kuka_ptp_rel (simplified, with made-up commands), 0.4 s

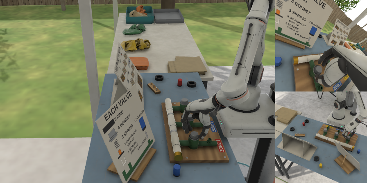R joints -62 0 137 -61 73 112, 336 233 950, 0 0 -100, 72 -70 0, 46, tips 21 33 177, 34 100 178, 9 100 178, -14 57 93, -31 55 85. Torso joints 541. Base. Camera 561 1189 1723, 2 -86 -51, -100 -2 -1

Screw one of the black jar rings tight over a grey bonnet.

PTP_REL {A1 -0.76, A2 -1.25, A3 -6.43, A4 -0.18, A5 7.81, A6 -7.68}
GRIP(67.7)
SET_thumb({thumb_x 0.0, thumb_y -5.4, thumb_z 0.0})
SET_index({index_x 0.0, index_y 5.4, index_z 0.0})
SET_middle({middle_x 0.0, middle_y 5.6, middle_z 0.0})
